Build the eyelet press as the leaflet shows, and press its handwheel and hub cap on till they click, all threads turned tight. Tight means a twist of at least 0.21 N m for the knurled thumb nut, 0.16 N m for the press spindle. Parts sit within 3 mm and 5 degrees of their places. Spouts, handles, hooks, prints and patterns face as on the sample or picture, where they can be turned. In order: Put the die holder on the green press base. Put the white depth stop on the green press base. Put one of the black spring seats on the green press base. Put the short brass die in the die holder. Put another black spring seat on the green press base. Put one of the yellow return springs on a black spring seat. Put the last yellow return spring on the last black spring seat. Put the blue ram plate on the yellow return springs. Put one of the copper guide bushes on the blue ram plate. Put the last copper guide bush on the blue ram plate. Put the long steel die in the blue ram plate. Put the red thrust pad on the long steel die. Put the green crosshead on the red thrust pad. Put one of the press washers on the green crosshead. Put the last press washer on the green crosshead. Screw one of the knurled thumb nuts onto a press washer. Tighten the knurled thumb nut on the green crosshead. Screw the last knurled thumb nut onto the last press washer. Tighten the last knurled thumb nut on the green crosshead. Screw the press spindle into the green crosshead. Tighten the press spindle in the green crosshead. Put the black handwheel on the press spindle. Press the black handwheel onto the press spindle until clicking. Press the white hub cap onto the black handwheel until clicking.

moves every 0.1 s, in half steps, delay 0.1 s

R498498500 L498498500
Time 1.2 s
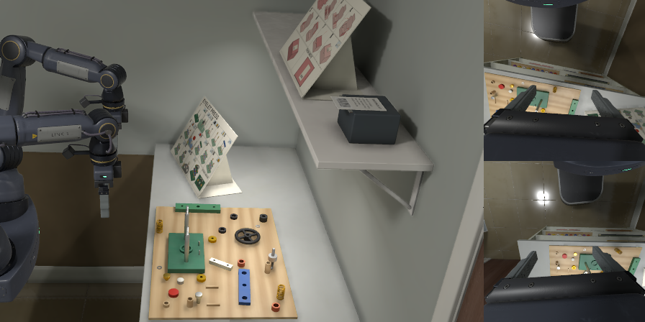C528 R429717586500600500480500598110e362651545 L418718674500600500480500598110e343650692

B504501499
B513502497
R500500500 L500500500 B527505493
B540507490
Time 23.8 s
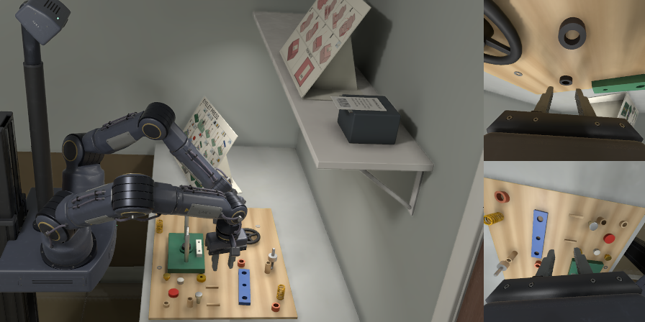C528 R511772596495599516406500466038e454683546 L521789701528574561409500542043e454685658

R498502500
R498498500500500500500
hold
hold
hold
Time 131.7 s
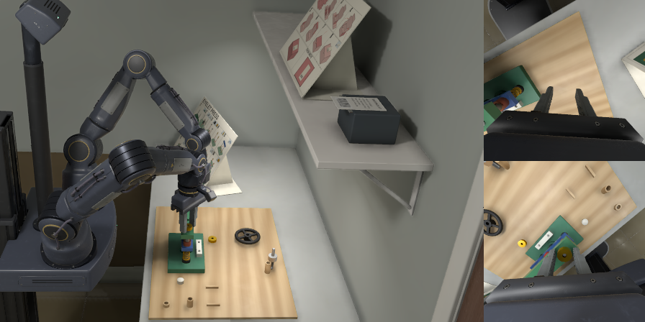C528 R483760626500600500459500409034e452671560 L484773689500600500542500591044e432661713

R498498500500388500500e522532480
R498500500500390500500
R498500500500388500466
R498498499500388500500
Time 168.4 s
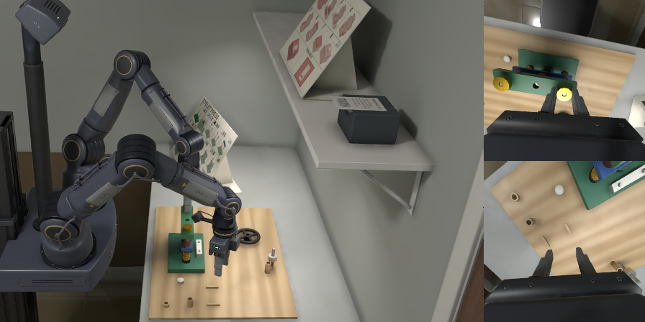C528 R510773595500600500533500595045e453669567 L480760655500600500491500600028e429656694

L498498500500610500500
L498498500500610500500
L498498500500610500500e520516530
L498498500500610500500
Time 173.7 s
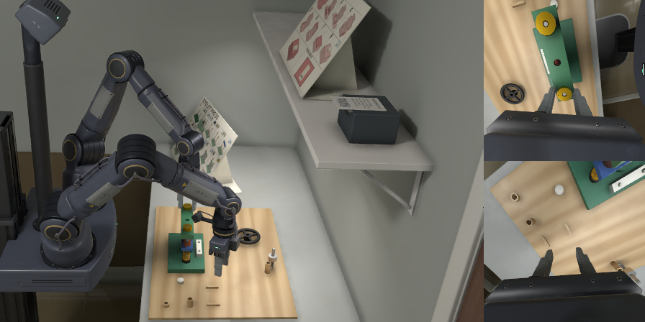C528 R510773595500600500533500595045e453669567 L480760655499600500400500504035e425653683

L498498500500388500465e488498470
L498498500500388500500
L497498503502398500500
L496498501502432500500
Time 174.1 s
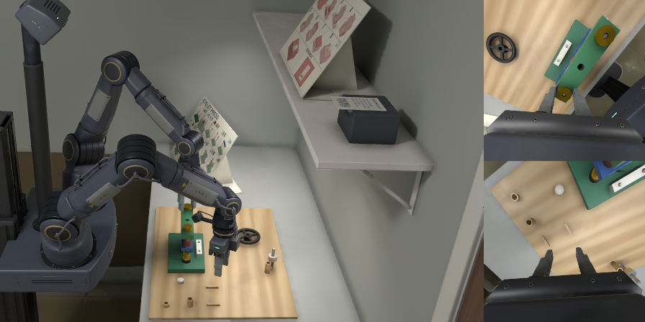C528 R510773595500600500533500595045e453669567 L480760655500600499421499439027e423653678

hold
L496500501500496500500
hold
hold
hold
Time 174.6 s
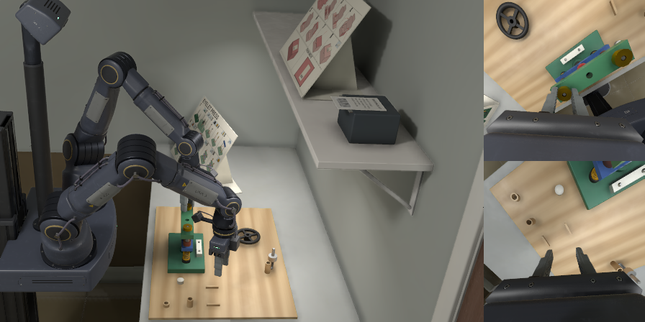C528 R510773595500600500533500595045e453669567 L480760655500600500443500418026e422653675

L496500501500546500500
L496500501500590500500
L496500501500612500500
L496500501500614500500
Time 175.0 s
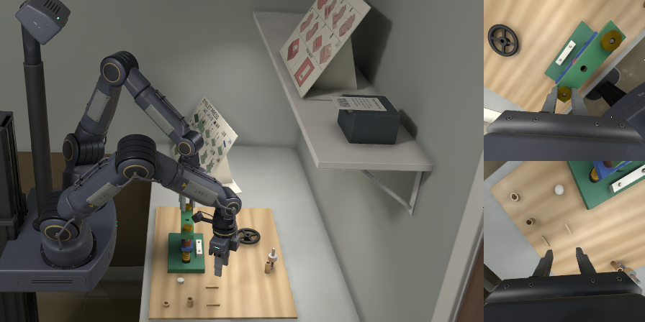C528 R510773595500600500533500595045e453669567 L480760655500600500416500446026e423653678

L498500500500616500500
L498500500500612500500
L498500500500612500500
L498500500500612500500
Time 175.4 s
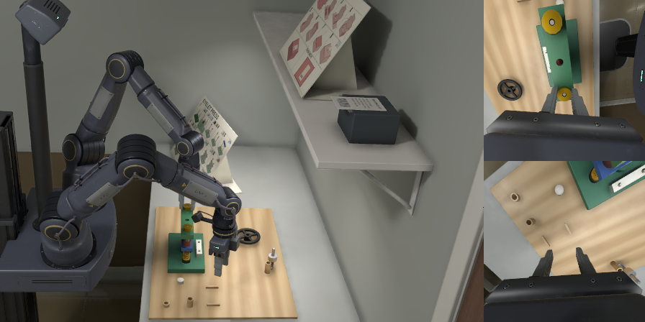C528 R510773595500600500533500595045e453669566 L480760655500600500403500524026e426653685

L498500500500612500500
L498500500500616500500
L498500500500612500500
L498500500500612500500
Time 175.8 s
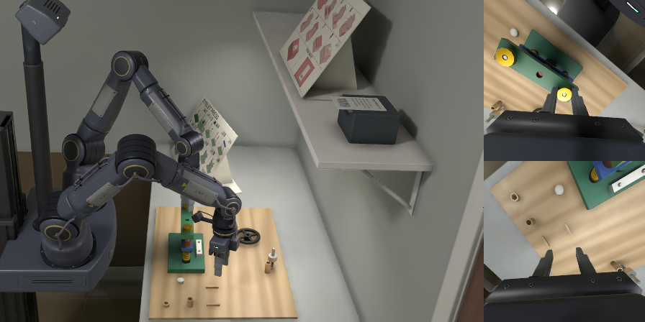C528 R510773595500600500533500595045e453669567 L480760655500600500449500586026e428655691

L498500500500616500500
L498500500500616500500
L498500500500614500500
L498500500500612500500
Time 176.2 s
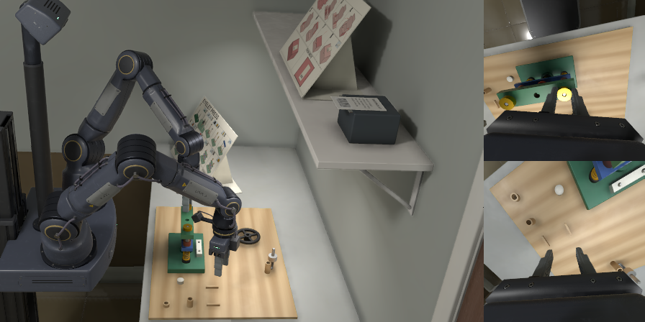C528 R510773595500600500533500595045e453669567 L480760655500600500537500593026e431657698

L498500500500612500500
L498500500500614500500
L498500500500612500500
L498500500500614500500
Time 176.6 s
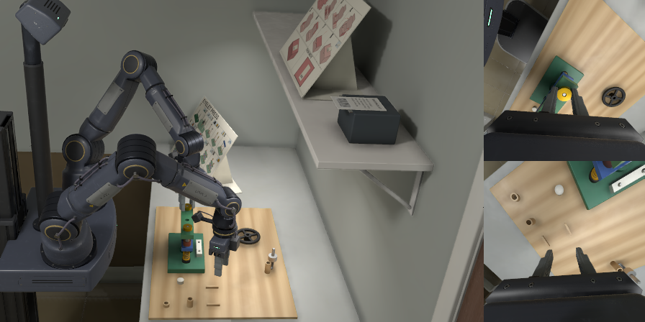C528 R510773595500600500533500595045e453669567 L480760655500600500588500547026e434659702

L498500499500612500500
L498500499500614500500
L498500499500614500500
L498500499500616500500
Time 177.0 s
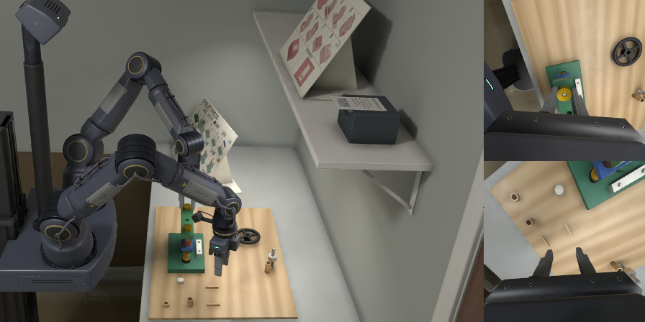C528 R510773595500600500533500595045e453669567 L480760655500600500596500470026e436662707

L498500499500616500500
L498500499500614500500
L498500499500614500500
L498500500500614500500
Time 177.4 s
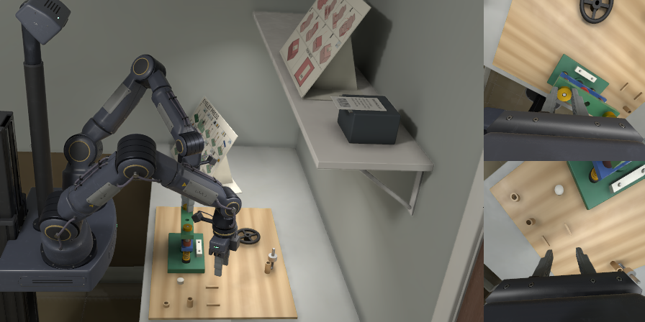C528 R510773595500600500533500595045e453669567 L480760655500600500545500410026e440666712

L498500500500614500500
L498500500500608500500
L496500501500572500500
L496500501500534500500
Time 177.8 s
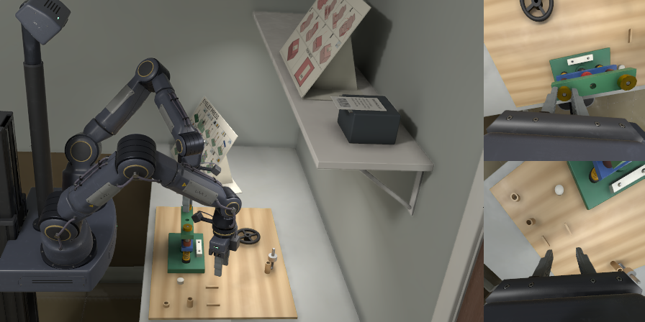C528 R510773595500600500533500595045e453669566 L480760655500600500471500404026e443671717

hold
hold
L498500500500506500510
L498500500500504500509
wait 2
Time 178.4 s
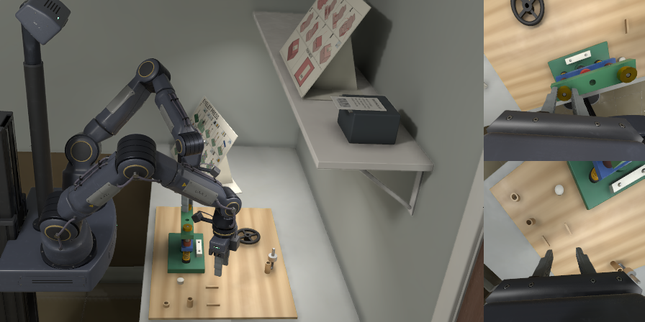C528 R510773595500600500533500595045e453669566 L480760655500600500467500405026e443671717

L498498500
hold
R498496500500498500500 L498496500
R500480502500488500500 L498484500
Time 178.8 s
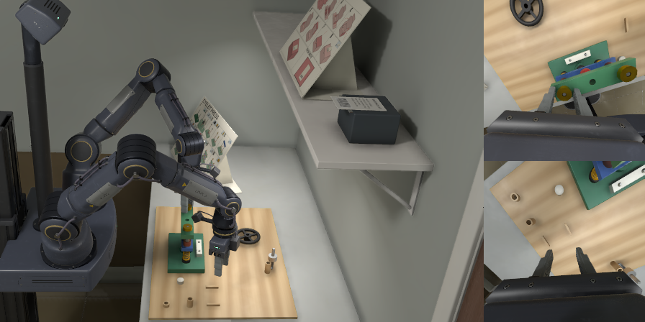C528 R510773595500600500533500595045e453669567 L480760655500600500466500406035e443671717

R503462505500476500500 L500472502500498498500
R514448515500468500500 L506466507500486498500e489494507
R530444528500462500500 L515470517500472500500
R548452542500460500500 L533482533500464500500
